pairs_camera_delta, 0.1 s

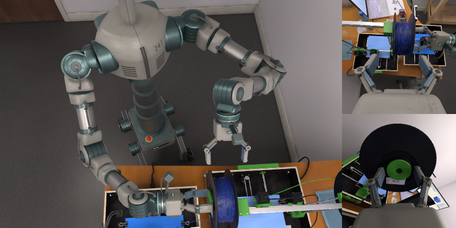R 117 274 826, 100 -5 2, 3 25 -97, 72. L 167 144 783, 4 94 35, -100 5 -2, 96. Base. Camera 2009, -1 -42 -91

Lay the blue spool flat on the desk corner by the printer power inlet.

R: position x=+0 y=+0 z=+0 rotation rx=+27.4 ry=-1.5 rz=+0.4 | L: position x=+0 y=+0 z=+0 rotation rx=+0.1 ry=+0.1 rz=+0.0 | base forward=+0 left=+0 turn_left=+0.0
